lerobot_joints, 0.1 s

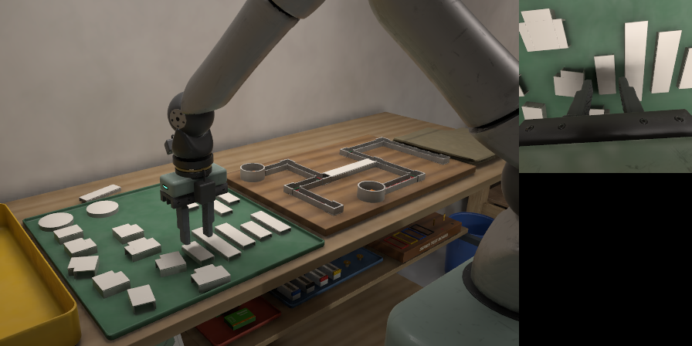R joints -31 38 -6 101 5 41 23, 512 243 51, 0 0 -100, 0 -100 0, 37. Torso joints 515. Camera -166 642 477, 72 -58 -37, -63 -78 1
{"j1.pos": -31.5, "j2.pos": 38.4, "j3.pos": -5.7, "j4.pos": 100.6, "j5.pos": 5.4, "j6.pos": 41.3, "j7.pos": 23.1, "grip.pos": 34, "t1.pos": 514.8}

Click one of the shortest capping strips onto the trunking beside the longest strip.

{"j1.pos": -31.3, "j2.pos": 38.8, "j3.pos": -5.6, "j4.pos": 100.6, "j5.pos": 5.5, "j6.pos": 40.8, "j7.pos": 23.0, "grip.pos": 34, "t1.pos": 514.7}
